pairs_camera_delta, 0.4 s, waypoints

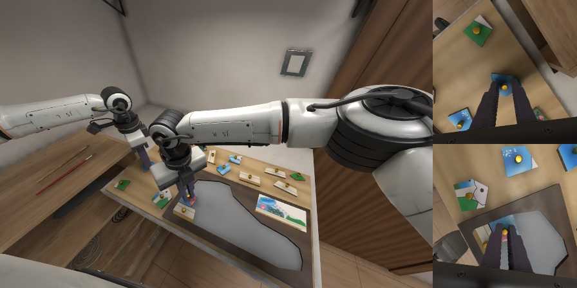R -90 162 456, 1 74 67, 82 -39 42, 11. L -272 73 565, 0 74 67, -61 -53 59, 24. Base. Camera 467, 0 -75 -67

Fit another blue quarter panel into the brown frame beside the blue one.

R: position x=+0 y=+1 z=+1 rotation rx=+0.1 ry=+0.0 rz=+0.0 grip=+13 | L: position x=+0 y=+0 z=+0 grip=-24 | base forward=+0 left=+0 turn_left=+0.0
